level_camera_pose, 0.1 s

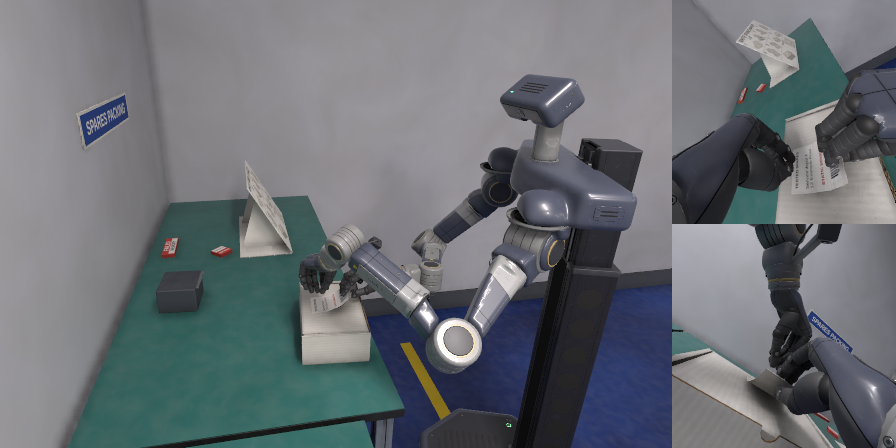R 34 612 1024, -81 58 -12, -57 -82 -8, 0, tips 15 43 123, 23 54 124, 6 53 125, -10 43 56, -22 42 51. L -30 590 1009, -7 99 13, 46 14 -87, 0, tips 14 -43 123, 22 -52 126, 4 -51 125, -13 -51 121, -28 -53 109. Base. Camera 1552, 0 38 93, 100 -1 0
R508653506419558488443418492000t500500500i500500500m500500500r500500500l500500500 L493647502493599513546514413000t500500500i500500500m500500500r500500500l500500500 B500500500

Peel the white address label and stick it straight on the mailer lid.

Rt500508497i499494498m500493497 Lt500497500i500502500
